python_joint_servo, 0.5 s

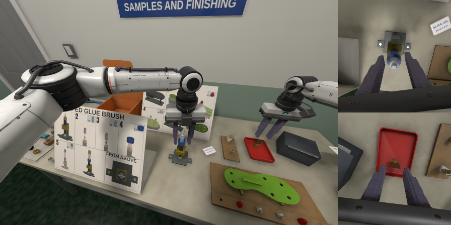R joints 101 42 -113 54 -74 82 -163, 589 -400 93, 0 0 -100, 12 99 0, 38. L joints 101 9 -97 82 102 -87 -101, 468 -4 138, 0 0 -100, 13 -99 0, 45. Torso joints 386. Base. Camera 156 11 510, 80 10 -60, 13 -99 0
right.servo_j([1.757, 0.725, -1.974, 0.948, -1.292, 1.428, -2.848])
right.gripper.move(0.038)
left.servo_j([1.768, 0.165, -1.690, 1.424, 1.779, -1.519, -1.766])
left.gripper.move(0.045)
torso.move(0.386)
base.move(0.000, 0.000, 0.000)

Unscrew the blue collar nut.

left.servo_j([1.759, 0.167, -1.678, 1.428, 1.766, -1.526, -2.170])
left.gripper.move(0.000)
